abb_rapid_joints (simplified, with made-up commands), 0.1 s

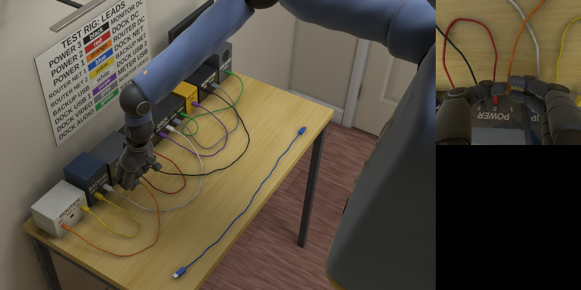R joints 84 16 -123 80 -54 -14 71, 860 -78 55, 23 -8 -97, 10 99 -5, 2, tips 0 -14 159, 15 9 160, -15 12 161. Torso joints 923. Base. Camera -13 810 1370, 39 -61 -69, -84 -55 0
MoveAbsJ [84.1,16.3,-122.5,80.1,-53.8,-14.5,70.7], v10, fine, tool0;
g_MoveTo 1.9;
Set_thumb [0.0,-13.9,158.6];
Set_index [15.2,8.9,159.7];
Set_middle [-15.2,12.1,161.1];
Set_torso [922.6];
Set_base [0.0,0.0,0.0];

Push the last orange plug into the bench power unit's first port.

MoveAbsJ [84.4,16.2,-124.2,78.9,-49.8,-13.1,62.5], v150, fine, tool0;
g_MoveTo 0.0;
Set_thumb [0.0,-7.6,155.1];
Set_index [15.2,5.2,157.4];
Set_middle [-15.2,4.7,157.1];
Set_torso [920.8];
